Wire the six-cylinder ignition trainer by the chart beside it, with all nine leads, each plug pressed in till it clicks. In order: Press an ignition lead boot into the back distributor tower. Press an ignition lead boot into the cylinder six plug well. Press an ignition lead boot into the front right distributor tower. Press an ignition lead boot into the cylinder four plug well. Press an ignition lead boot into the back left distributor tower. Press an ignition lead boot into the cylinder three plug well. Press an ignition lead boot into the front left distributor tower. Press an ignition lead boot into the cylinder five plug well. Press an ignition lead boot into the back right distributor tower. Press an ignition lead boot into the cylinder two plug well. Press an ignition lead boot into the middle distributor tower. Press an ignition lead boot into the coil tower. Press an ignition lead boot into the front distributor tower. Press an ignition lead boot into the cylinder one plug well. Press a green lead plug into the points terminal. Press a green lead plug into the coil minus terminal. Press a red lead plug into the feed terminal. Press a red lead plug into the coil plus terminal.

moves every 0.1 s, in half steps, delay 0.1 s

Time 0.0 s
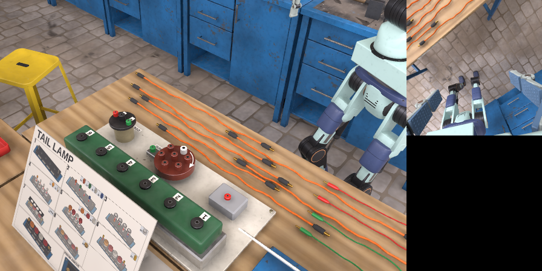C543 R563638554499600500453500588138e649553551

hold
B503499502
B511496508
B522491516
B532487524
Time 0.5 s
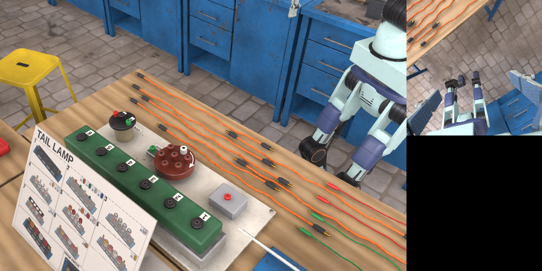C543 R560638552499600499452500588138e648553550

B541484531
B550481537
B556479541
B560478544
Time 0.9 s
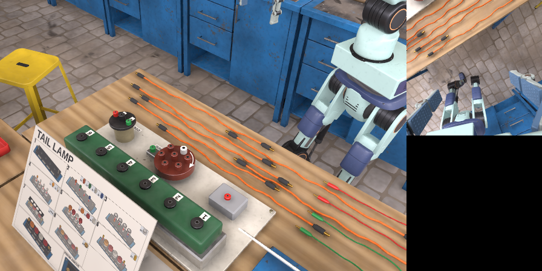C543 R541638538499600499444500583138e630553545

B562478546
B561478545
B560478544
B555480541
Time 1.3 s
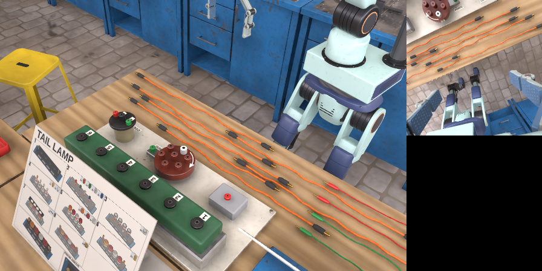C543 R517638515499600500433500574138e605553535

B549482537
B542484531
B533487524
B523491517
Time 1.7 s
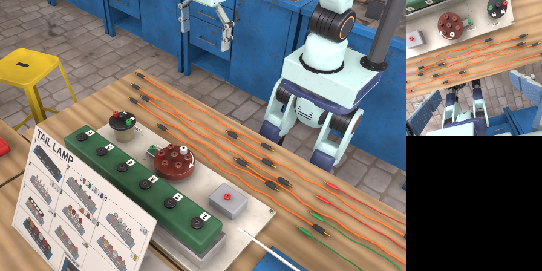C543 R499639493500600500425500566138e582553521

B512496509
hold
hold
hold
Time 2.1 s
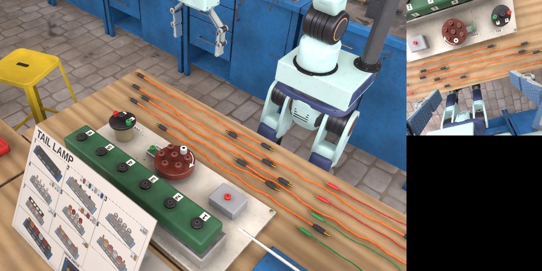C543 R498638490500600499424500565138e579553519

hold
hold
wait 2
R500504500
R500514500e500514500
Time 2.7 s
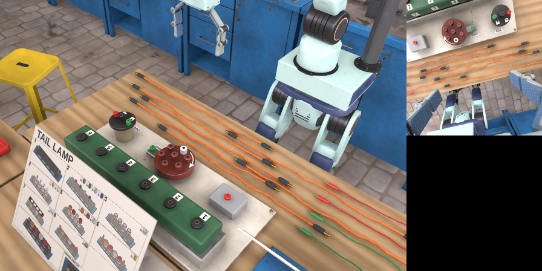C543 R498638490500600499424500565138e579553519

R500528500e500530500
R500542500e500540500
R500552500e498542500
R500552500e498542500
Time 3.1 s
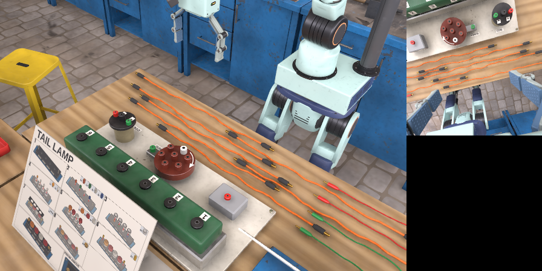C543 R498646490499600499424500565138e579561519

R500542500e500540500
R500538500e502540500
R500540500e502542500
R500540500e500542500
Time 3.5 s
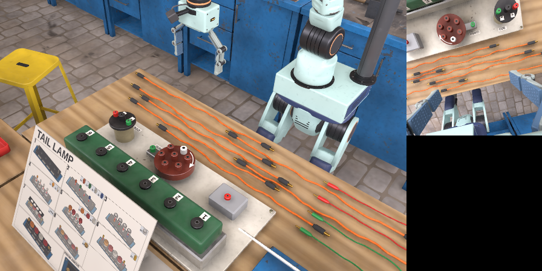C543 R498656490500600499424500565138e579570519

R500538500e500542500
R500540500e500542500
R500538500e502542500
R500528500e502540502
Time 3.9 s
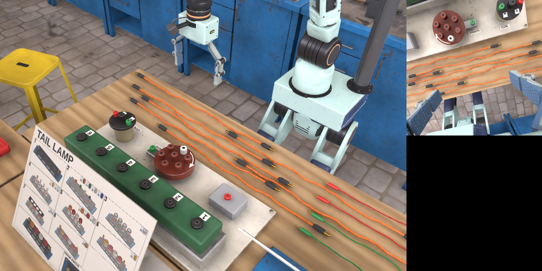C543 R498663490500600499424500565138e579577519

R500514500e502524502
hold
R500500500
hold
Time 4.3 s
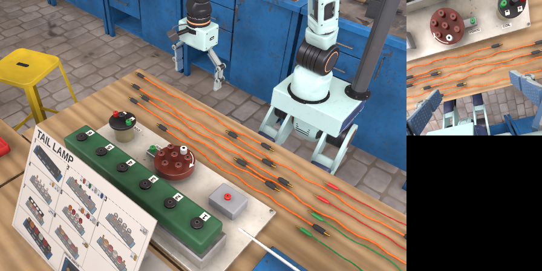C543 R498667490499600499424500565138e579582520

hold
R517514483505518493460
R535530462512536488460
R546540445518548481460
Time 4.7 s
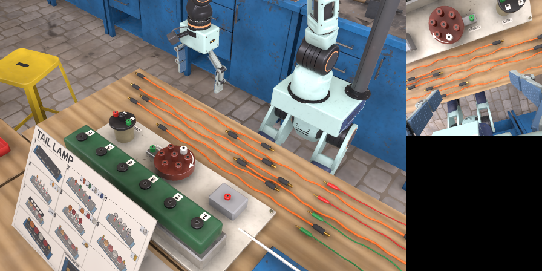C543 R500669488503600502430501571135e579582518

R555546441516556477460
R558548439513558474460
R556548439511558472460
R553548441507558471460
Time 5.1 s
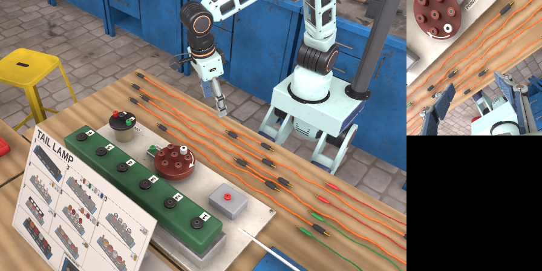C543 R512678475523597508465500594082e573586508

R553550442503558470460
R554548447499560469461
R552552446497560471500
R552554448495560473500
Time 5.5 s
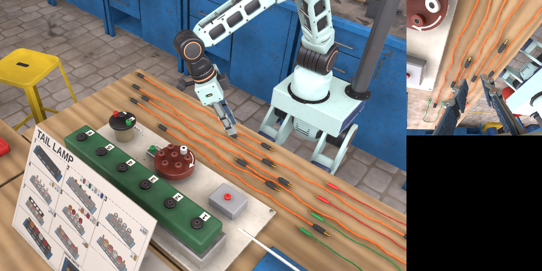C543 R524689463545589496508500600024e566591499

R552554450491560472500
R549558454487558473500
R544562459484556477500
R534560470487546481500
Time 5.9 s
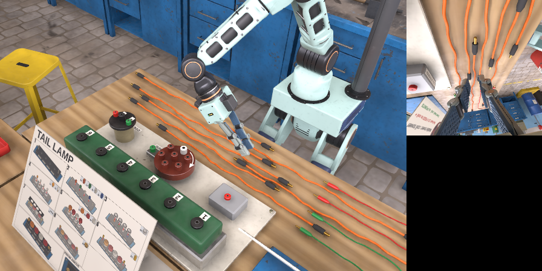C543 R536704451555575464554500584021e561594497

R522548482492530490500
R510530490494514497500
hold
hold
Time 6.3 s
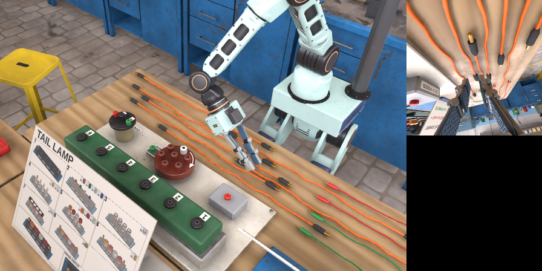C543 R539711448554571454565500576021e558596496

hold
R535508474e519498487
R566520449
R566530449
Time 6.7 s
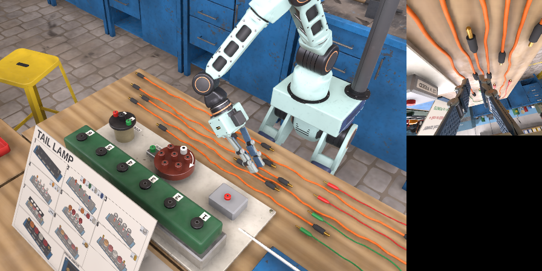C543 R546712443554571454565501576021e561596494

R540530469
R519526485
R507518495
hold
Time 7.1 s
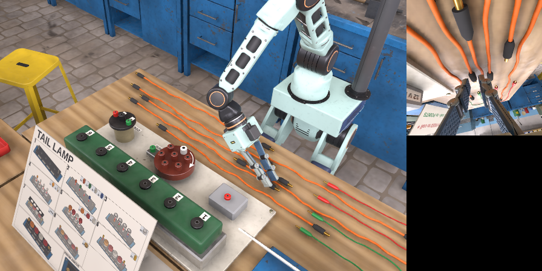C543 R552718438553571454565501576021e562597491

hold
hold
R500502500500500500479
hold
hold
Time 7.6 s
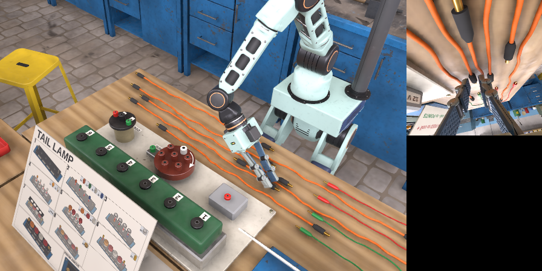C543 R552718439553571454565501576020e561598491

hold
hold
hold
R498496500
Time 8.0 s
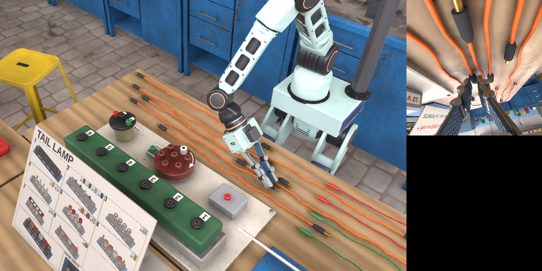C543 R552718439553571454565501576014e561598491

R498490500
R496490497
R495496493
R495502493
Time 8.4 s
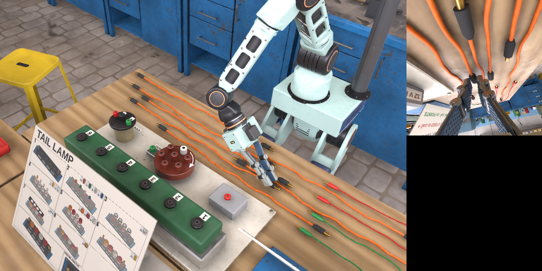C543 R551717438553571454565501576014e562597491

R497506495
R498506498
hold
hold
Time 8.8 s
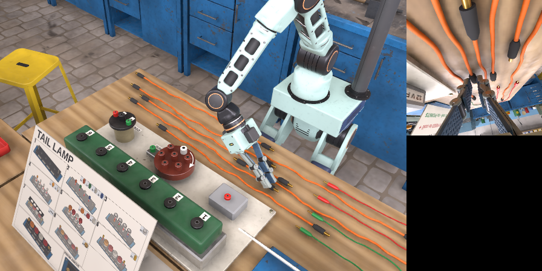C543 R551718437553571454565501576014e561598490

hold
R500500500500500500514
R500500500500500500507
hold
hold
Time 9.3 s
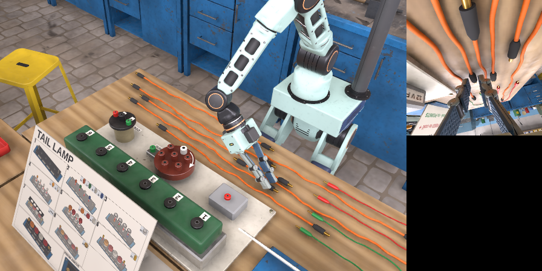C543 R551718437553571454565501576021e561598490

R500506500
R500514500
R500514500
hold
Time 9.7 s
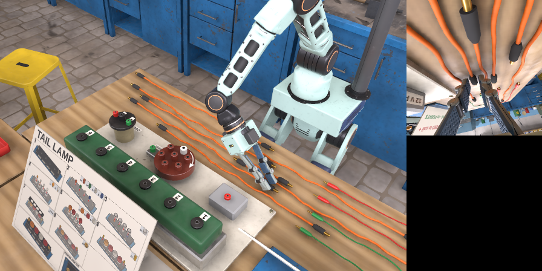C543 R551720437553571454565501576021e560599490

hold
R500502500500502500490
R500502500500500500490
R500502500500500500490
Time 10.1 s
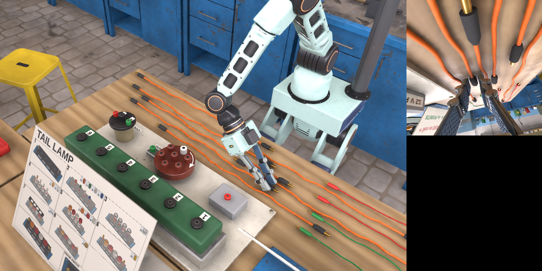C543 R551720437553571453565501576019e560599489

R498502500502500500485
hold
R500502500500500500500
R498496500500500500500
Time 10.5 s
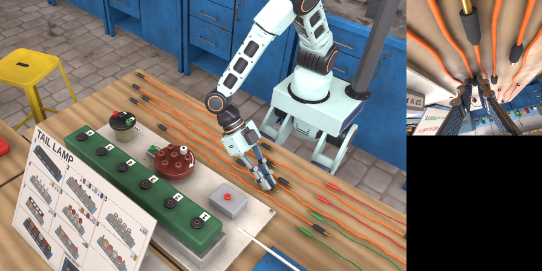C543 R551720437553571454565501576014e560599489

R496464499505500505500
R492430499510498512500
R476412498520494526500
R454412498532490536500
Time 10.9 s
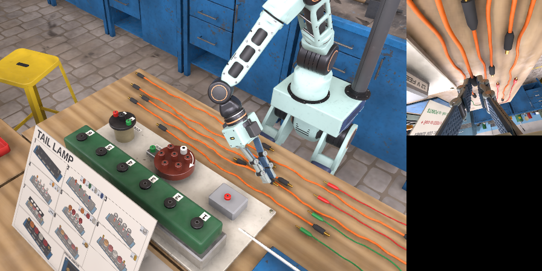C543 R548708437547579460564501577014e570591496

R434420496537490543500
R423434498535490545500
R415442499532490546500
R409448500534490549500
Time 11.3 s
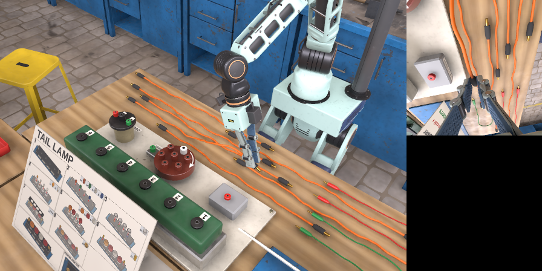C543 R535694437523596482559501581014e578588499

R407456499534490549500
R405462499532490548500
R402466503532490550500
R402474503532490550500
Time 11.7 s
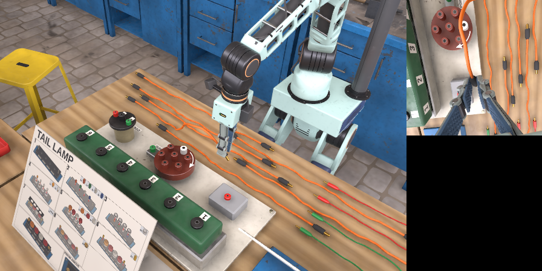C543 R512683437484598509552501586014e583591490

R400486502530490550500e521530439
R396500504529490552500
R401520509527490552500
R406538512526490549500
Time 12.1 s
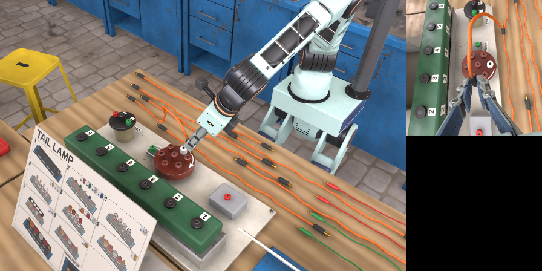C543 R493682438454585524547501588014e586596480

R428550514516492533500
R453552514507496518500
R476534512503498507500
hold
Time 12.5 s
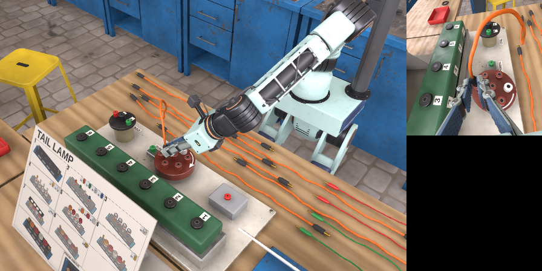C543 R480691440436571530543501590014e588606468

hold
hold
R500502502
hold
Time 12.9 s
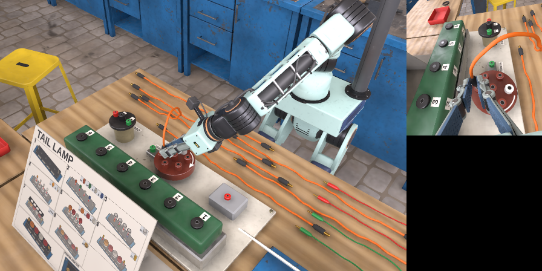C543 R479692440436571530543501590014e588607467

R500508500
R500518500502500500500
R500522500
R500516500
